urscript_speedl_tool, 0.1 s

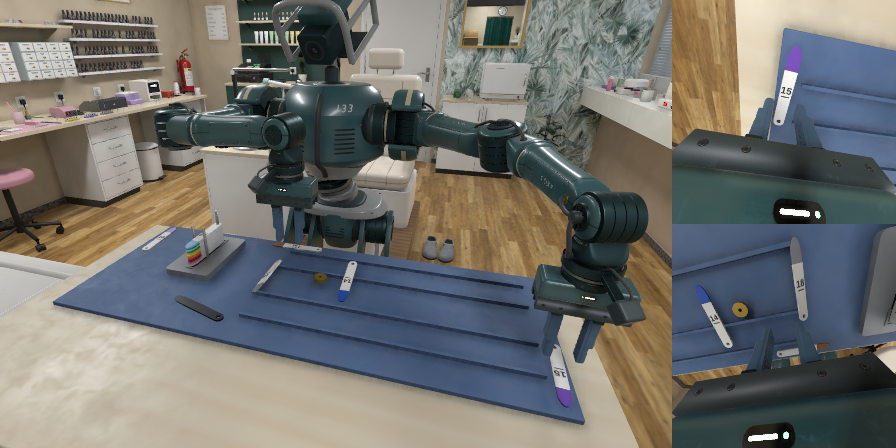R -93 351 687, -1 100 1, -97 -1 25, 30. L 328 397 419, 1 100 1, -94 0 34, 30. Base. Camera 442, 0 43 90, 100 0 0

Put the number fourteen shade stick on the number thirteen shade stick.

speedl(in_tool([0.009, -0.274, 0.059, -0.04, -0.06, -0.05]), a=5) # right
rq_move(186) # right
speedl(in_tool([0.000, 0.000, 0.000, 0.00, 0.00, 0.00]), a=5) # left
rq_move(186) # left
set_base([0.000, 0.000, 0.00])
